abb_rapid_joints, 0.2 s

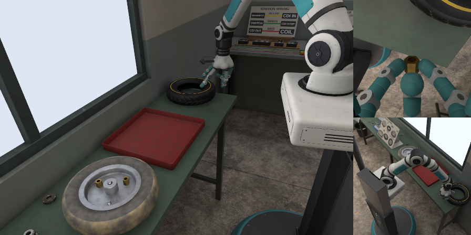R joints 50 39 103 0 39 83, 401 -411 111, 0 1 -100, -69 -72 -1, 92, tips 0 -126 122, 112 -36 130, 10 12 149, 12 -17 93, -15 -6 149. Torso joints 755. Base. Camera 289 758 611, 26 -82 -51, -96 -26 -6
MoveAbsJ [50.5,38.5,102.8,0.5,38.8,82.7], vmax, fine, tool0;
g_MoveTo 92.2;
Set_thumb [0.0,-125.6,121.8];
Set_index [111.6,-36.4,129.6];
Set_middle [9.8,12.3,148.7];
Set_ring [12.3,-17.0,93.1];
Set_little [-15.5,-6.1,149.3];
Set_torso [755.2];
Set_base [0.0,0.0,0.0];

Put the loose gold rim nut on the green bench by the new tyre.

MoveAbsJ [51.0,41.6,102.0,0.5,36.4,86.9], vmax, fine, tool0;
g_MoveTo 77.8;
Set_thumb [0.0,-125.3,122.1];
Set_index [111.1,-36.1,129.7];
Set_middle [4.8,7.3,145.5];
Set_ring [12.0,-16.7,93.4];
Set_little [-9.4,-2.3,146.2];
